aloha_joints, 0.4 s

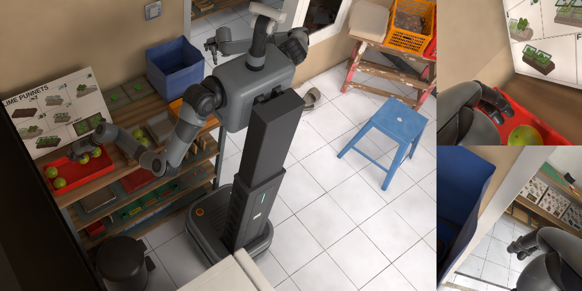R joints 35 56 -63 105 25 -67 83, 574 -206 138, -8 3 -100, 96 -28 -9, 96, tips 17 -13 122, 29 104 124, 6 107 125, -13 40 67. L joints -15 37 0 87 -9 -58 83, 407 611 58, 6 12 -99, -35 -93 -14, 60, tips 17 -8 124, 27 -85 125, 6 -85 125, -13 -40 66. Torso joints 862. Base. Camera -754 814 1726, 43 -37 -82, -57 -82 7
[-0.267, 0.640, 0.006, 1.512, -0.159, -1.016, 1.452, 0.62, 0.017, -0.008, 0.124, 0.027, -0.085, 0.125, 0.006, -0.085, 0.125, -0.013, -0.040, 0.066, 0.617, 0.971, -1.104, 1.837, 0.433, -1.174, 1.445, 1.00, 0.017, -0.013, 0.122, 0.029, 0.104, 0.124, 0.006, 0.107, 0.125, -0.013, 0.040, 0.067, 0.862, 0.000, 0.000, 0.000]

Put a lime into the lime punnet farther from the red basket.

[-0.236, 0.613, -0.018, 1.420, -0.204, -0.957, 1.487, 0.63, 0.016, -0.008, 0.124, 0.027, -0.085, 0.125, 0.006, -0.085, 0.125, -0.013, -0.040, 0.067, 0.617, 0.971, -1.104, 1.836, 0.433, -1.174, 1.445, 1.00, 0.017, -0.012, 0.122, 0.029, 0.106, 0.124, 0.006, 0.106, 0.125, -0.013, 0.040, 0.067, 0.862, 0.000, 0.000, 0.000]
